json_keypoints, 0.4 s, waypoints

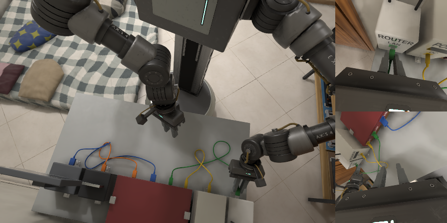R 462 128 188, 25 28 -93, -23 -91 -34, 29. L 518 443 55, 62 18 -77, 27 -96 0, 14. Base. Camera 632 200 885, -31 -16 -94, -45 89 0
{"right": {"points": [431.4, 93.5, 298.9, 467.2, 149.9, 196.3, 455.9, 105.5, 179.5]}, "left": {"points": [444.0, 422.0, 147.3, 522.6, 427.2, 55.3, 513.4, 459.8, 55.5]}, "base": [0.0, 0.0, 0.000]}

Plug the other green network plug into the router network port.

{"right": {"points": [431.1, 93.6, 299.4, 466.9, 150.0, 196.7, 455.6, 105.6, 180.0]}, "left": {"points": [460.5, 427.3, 145.0, 538.4, 439.6, 54.0, 533.0, 458.8, 54.1]}, "base": [-0.2, 0.0, 0.001]}
